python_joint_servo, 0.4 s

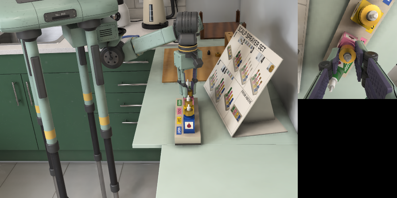R joints 33 108 73 85 -108 -107 148, 331 -513 1017, -1 0 -100, -100 2 1, 26. Torso joints 604. Base. Camera -245 -1577 1585, 33 83 -44, 91 -40 -7
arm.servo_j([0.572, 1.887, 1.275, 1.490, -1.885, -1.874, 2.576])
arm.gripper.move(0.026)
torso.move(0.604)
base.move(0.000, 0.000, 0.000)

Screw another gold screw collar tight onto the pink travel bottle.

arm.servo_j([0.576, 1.890, 1.279, 1.489, -1.882, -1.877, 2.567])
arm.gripper.move(0.037)
